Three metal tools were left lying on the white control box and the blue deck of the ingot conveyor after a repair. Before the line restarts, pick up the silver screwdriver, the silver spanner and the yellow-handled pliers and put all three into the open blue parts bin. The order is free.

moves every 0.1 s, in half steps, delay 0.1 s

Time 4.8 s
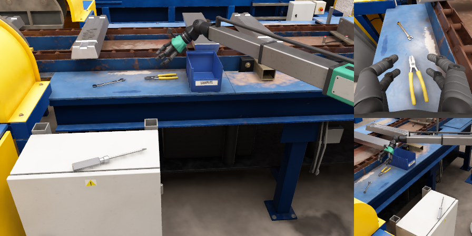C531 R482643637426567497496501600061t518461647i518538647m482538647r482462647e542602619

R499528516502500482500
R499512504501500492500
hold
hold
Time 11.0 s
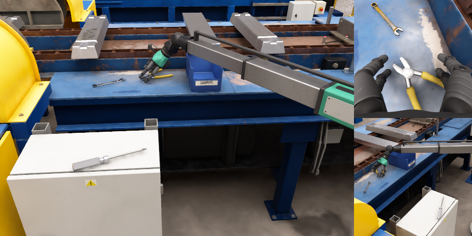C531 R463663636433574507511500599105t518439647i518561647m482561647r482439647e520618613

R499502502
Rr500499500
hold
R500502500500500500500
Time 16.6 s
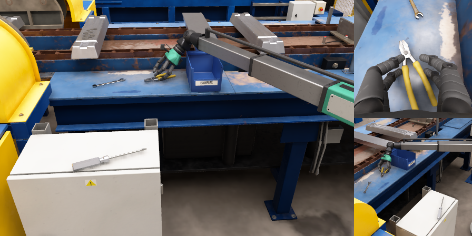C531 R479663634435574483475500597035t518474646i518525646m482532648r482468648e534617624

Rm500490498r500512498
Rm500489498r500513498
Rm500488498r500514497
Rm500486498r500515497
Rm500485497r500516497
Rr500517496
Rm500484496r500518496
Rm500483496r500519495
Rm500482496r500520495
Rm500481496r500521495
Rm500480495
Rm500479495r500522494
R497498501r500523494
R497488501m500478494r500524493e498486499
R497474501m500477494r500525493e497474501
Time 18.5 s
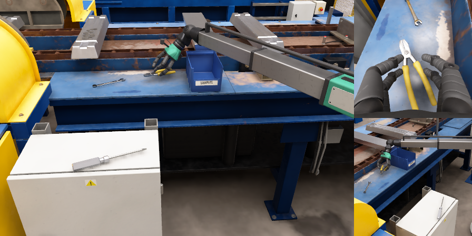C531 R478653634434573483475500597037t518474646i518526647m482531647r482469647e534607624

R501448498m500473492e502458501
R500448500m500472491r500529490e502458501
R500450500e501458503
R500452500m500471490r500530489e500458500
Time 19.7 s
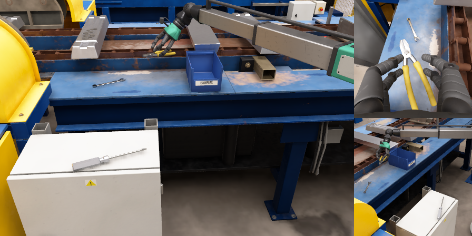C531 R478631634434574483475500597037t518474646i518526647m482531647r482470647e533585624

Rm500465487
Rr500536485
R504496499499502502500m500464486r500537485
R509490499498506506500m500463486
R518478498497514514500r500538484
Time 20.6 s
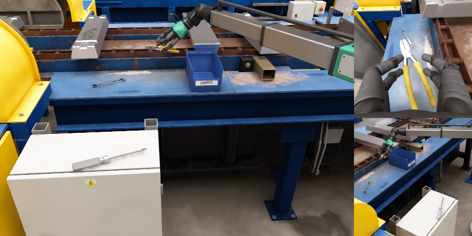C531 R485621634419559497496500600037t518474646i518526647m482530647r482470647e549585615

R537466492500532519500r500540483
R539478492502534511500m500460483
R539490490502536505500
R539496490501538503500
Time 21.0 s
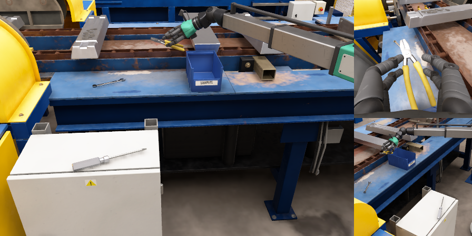C531 R494616633416550519522500598037t518474646i518526647m482530647r482470647e560585600

R539498490500540500500
R539500490500538500500
R539500492500538500500
R541500493500538500500
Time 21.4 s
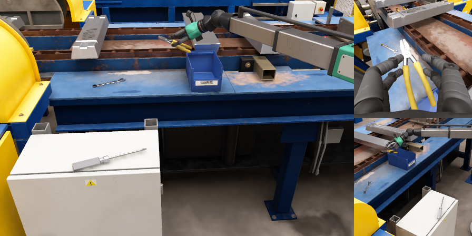C531 R503616632425550543550501587037t518474646i518526647m482530647r482470647e564585585

R539500490501538498500
R539500490501538498500
R539500490500538500500
R539500490500540500500
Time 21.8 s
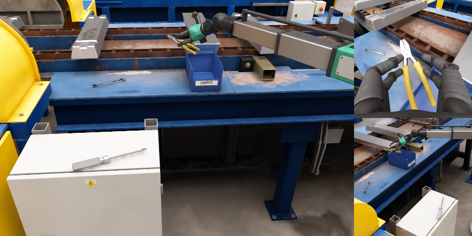C531 R512616630440550563573500569037t518474646i518526647m482530647r482470647e564585572

R539500490500540500500
R539502490498538499500
R541502491498538499500
R539506492497540497500
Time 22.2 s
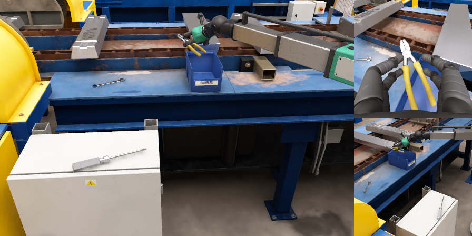C531 R522616629461550577589501545037t518474646i518526647m482530647r482470647e562585562

R539512492493538495500
R535524495487534495500
R533534497479532495500
R528542497474530495500
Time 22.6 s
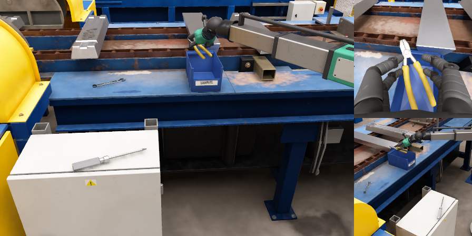C531 R531622628484559579598500519037t518474646i518526647m482530647r482470647e557585560

R526546498472526496500
R521550501468518495500
R512550502465512496500
R505544504466506499500
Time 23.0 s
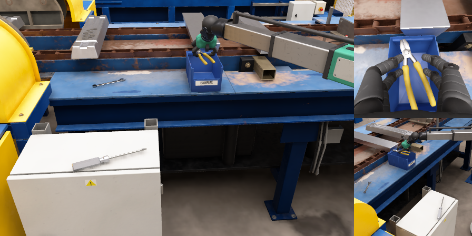C531 R535632627497577564600500504037t518474646i518526647m482530647r482470647e553585569

R502534505471502498500
R501522503481500500500
R500510500489500500500
R500504500
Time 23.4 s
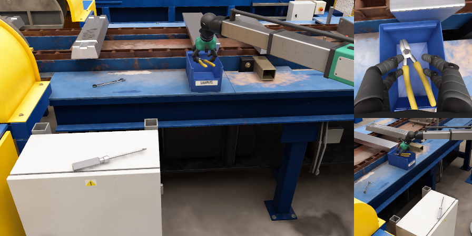C531 R536638628498586552600500504037t518474646i518526647m482530647r482470647e553585576

hold
hold
hold
R501504498
R501516498e500516500
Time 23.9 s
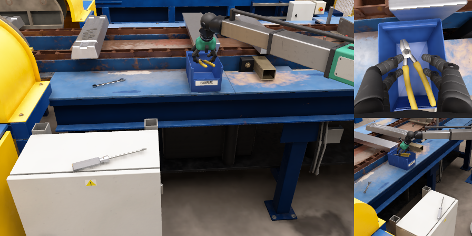C531 R536638628498586551600500504037t518474646i518526647m482530647r482470647e553586577

R500532500e500532500
R500546500e499540504
R500556500e499544508
R500554500e498544506
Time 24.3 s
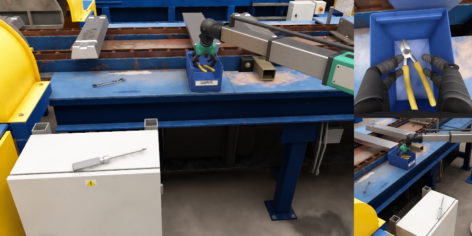C531 R536647628498586550600500504037t518474646i518526647m482530647r482470647e553594577

R500554500e499542504
R501552498e499542502
R500544500e499542497
R500530500e500536494
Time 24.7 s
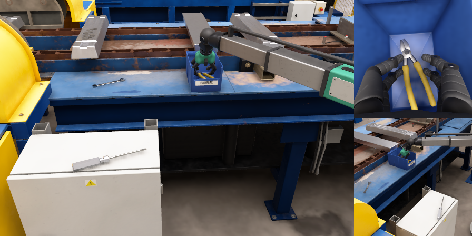C531 R536657628498586550600500504037t518474646i518526647m482530647r482470647e553604577

hold
hold
hold
hold
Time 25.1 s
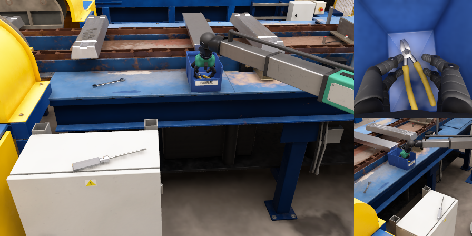C531 R536659628498586551600500504037t518474646i518526647m482530647r482470647e553606577

Rt500496501i500504500m500463485r500537485
Rt500488500i500512500m500471488r500529488
Rt500487500i500513500m500475490r500525490
Ri500510500m500477491r500524490
Rm500479492r500523491
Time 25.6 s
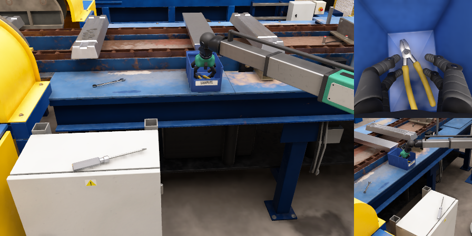C531 R536659628498586551600500504059t518462647i518537647m482530646r482469646e553606577

Rm500481493r500521492
Rm500482494r500520493
Rm500484495r500518494
Rm500486496r500516495
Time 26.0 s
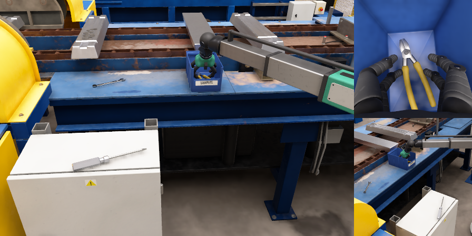C531 R536659628498586551600500504064t518460647i518540647m482531645r482469645e553606577

Rm500487497r500515496
Rm500488498r500513497
Rm500490498r500511497
Rm500491499r500509498
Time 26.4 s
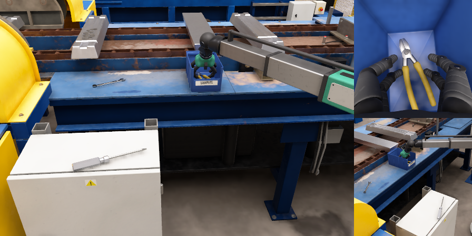C531 R536659628498586551600500504064t518460647i518540647m482532645r482469645e553606577

Rm500493499r500507499
Rm500494499r500506499
Rm500496500r500504500
Rm500506501r500494501
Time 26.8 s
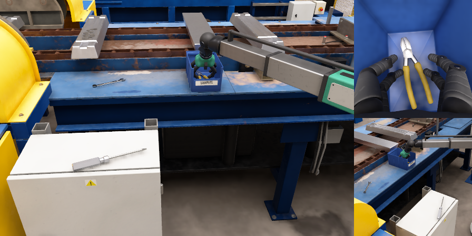C531 R536659628498586551600500504064t518460647i518540647m482527645r482473644e553606577

Rm500511502r500488502
Rm500511501r500488502
Rr500492501
Rm500504500
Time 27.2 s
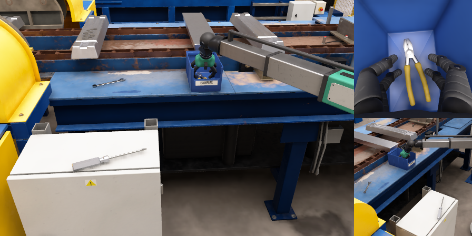C531 R536659628498586551600500504064t518460647i518540647m482538647r482462647e553606577

hold
hold
R500498500
R500486500e500486500
R500472500e500470500
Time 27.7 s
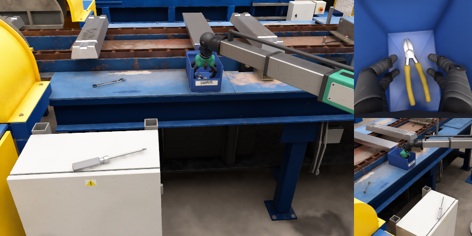C531 R536658628498586551600500504064t518460647i518540647m482540647r482460647e553605577

R500464500e500464500
R500468500e500468500
R500482500e500482500
hold
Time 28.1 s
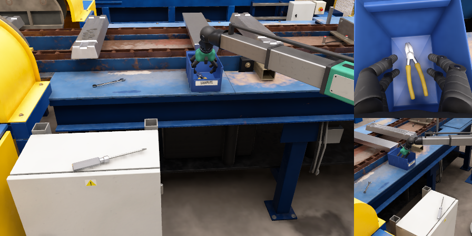C531 R536651628498586551600500504064t518460647i518540647m482540647r482460647e553598577

hold
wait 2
R500498500503500499500t500507500i500493500m500493500r500507500
R499492497508500501500t500512500i500488500m500488500r500512500
R499478496519500500500t500512500i500488500m500488500r500512500
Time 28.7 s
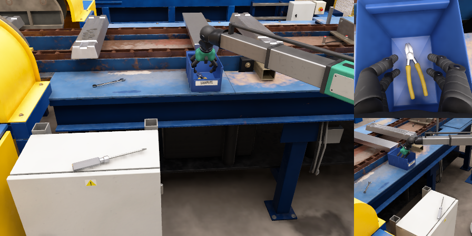C531 R535651627498585553600500503053t518466647i518535647m482535647r482465647e553599575

R501464496530500500500t500511500i500488500m500488500r500512500
R500448494540500501500t500508498i500488497m500488497r500512497
R501434492546500501500t500503500i500497500m500497500r500503500
R501424490548500502500t500507498i500490497m500491497r500509497
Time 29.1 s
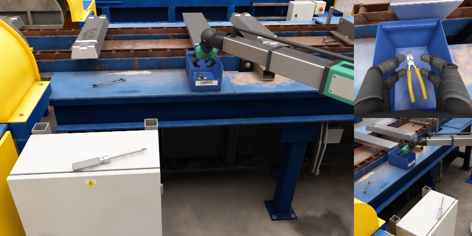C531 R536639627498566575600500503028t518477646i518522645m482522645r482478645e554599562

R499418491550500503500t500516495i500478492m500479492r500521492
R494416492548498502500t500503499i500494499m500495499r500506499
R487420489544496501500t500493502i500509503m500508503r500491503
R463436489534494501500
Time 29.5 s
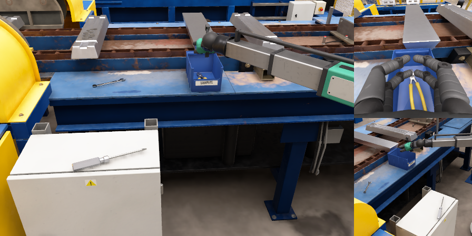C531 R534621625495537593600500505015t518483645i518513644m482514644r482486644e555599550

R434456488523488502500m500509503r500491503
R407476487513484500500
R395490485506480500500
R387496484502478501500
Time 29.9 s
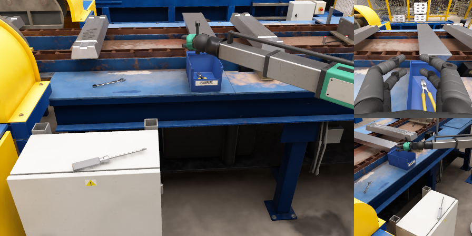C531 R515615622484526595599500517029t518477646i518522646m482523647r482477647e543599546

R387500484500478500500
R387500484500478500500
R387500484500478500500
R387500484500478500500
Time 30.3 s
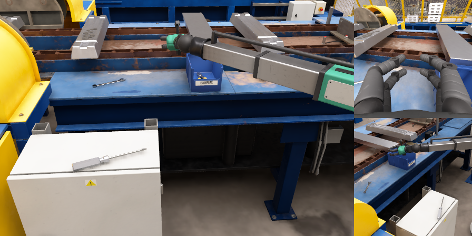C531 R489615618469526591595500533030t518477646i518523646m482523647r482477647e528599546

R387500484500478500500
R387500484499478502500
R388500482499478502500
R388500482500478500500
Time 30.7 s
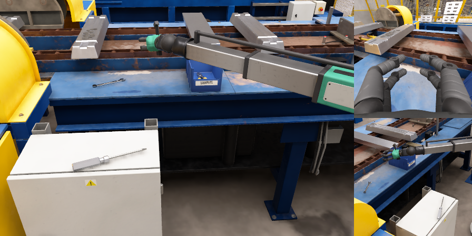C531 R463615614454526585588500548030t518477646i518523646m482523647r482477647e512599547

R387500484500476500500
R387500484500476500500
R387500484500478500500
R387500484500478500500
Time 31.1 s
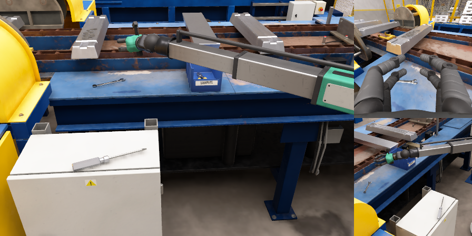C531 R437615610440526576578500562030t518477646i518523646m482523647r482477647e495599549

R387500484500478500500
R387500484500478500500
R389500485500478500500
R402500485500480500500
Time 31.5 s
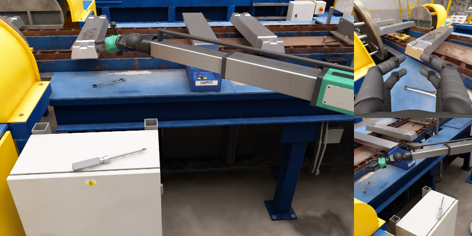C531 R412615606429526565567500574030t518477646i518523646m482523647r482477647e477599552

R420498487500484500500
R450498491500490500500
R476500496499494502500
R492500499
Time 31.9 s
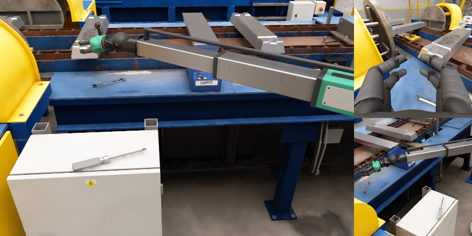C531 R399615603423526559561500579030t518477646i518523646m482523647r482477647e468599554

hold
hold
hold
R500502500
R500512500e500512500
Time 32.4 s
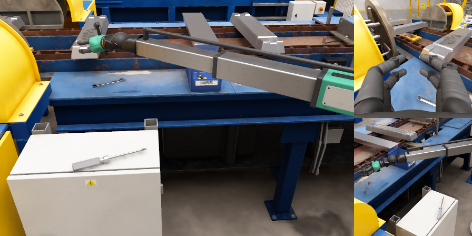C531 R399615603423526558560500580030t518477646i518523646m482523647r482477647e467599554

R500524500e500522500
R500536500e500534500
R500546500e500542500
R500554500e497544501
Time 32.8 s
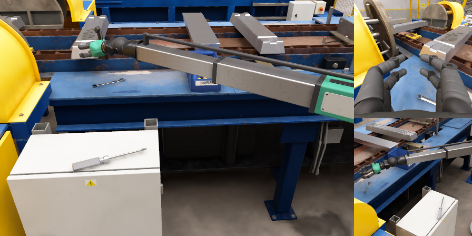C531 R399622603423526558560500580030t518477646i518523646m482523647r482477647e467606554

R500554500e497542501
R500552500e497542501
R500550500e499542502
R500548500e500542500
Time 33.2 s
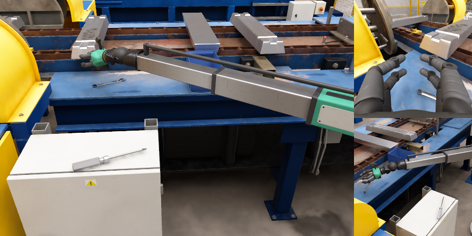C531 R399633603423528558560500580030t518477646i518523646m482523647r482477647e467616554

R500550500e499542502
R500548500e500542500
R500548500e500542500
R500548500e500542500
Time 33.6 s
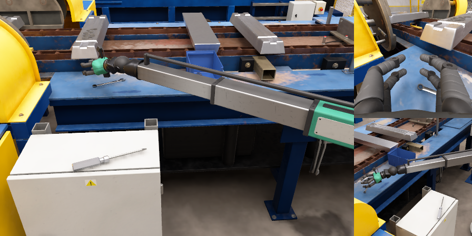C531 R399643603423528558560500580030t518477646i518523646m482523647r482477647e467626554

R500548500e500542500
R500548500e500542500
R500548500e500542500
R500540500e500542500
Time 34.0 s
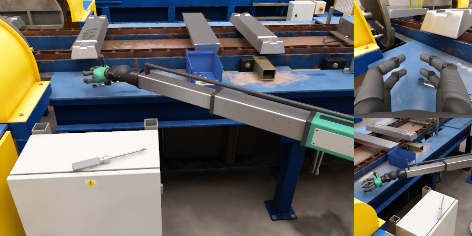C531 R399653603423528558560500580030t518477646i518523646m482523647r482477647e467636554

R500530500e501536498
R500516500502500501500e500520500
hold
hold
